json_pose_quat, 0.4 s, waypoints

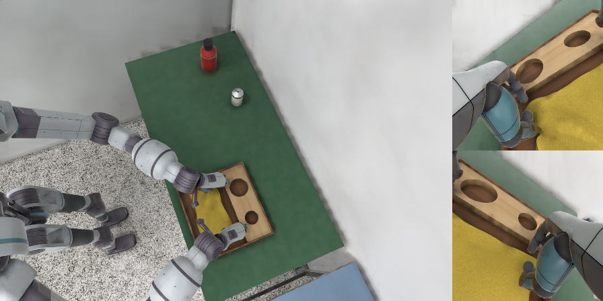R 686 -366 30, -1 -1 -100, 100 -2 -1, 9, tips 24 38 133, 26 79 136, 9 55 91. L 693 -144 27, -1 0 -100, -100 2 1, 8, tips 24 -38 133, 26 -79 135, 9 -54 93. Base. Camera 577 -435 1387, 16 31 -94, 92 -38 4
{"right": {"position": [0.686, -0.366, 0.030], "rotation": [0.002, -0.713, -0.701, 0.007], "gripper": 0.009, "thumb": [0.024, 0.038, 0.133], "index": [0.026, 0.079, 0.136], "middle": [0.009, 0.055, 0.091]}, "left": {"position": [0.693, -0.144, 0.027], "rotation": [0.005, 0.701, -0.714, -0.006], "gripper": 0.008, "thumb": [0.024, -0.038, 0.133], "index": [0.026, -0.079, 0.135], "middle": [0.009, -0.054, 0.093]}, "base": [0.000, 0.000, 0.000]}

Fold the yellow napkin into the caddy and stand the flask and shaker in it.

{"right": {"position": [0.686, -0.366, 0.051], "thumb": [0.024, 0.037, 0.133], "middle": [0.009, 0.055, 0.092]}, "left": {"position": [0.693, -0.144, 0.049], "gripper": 0.009, "thumb": [0.025, -0.038, 0.133], "index": [0.026, -0.078, 0.135], "middle": [0.009, -0.054, 0.092]}}
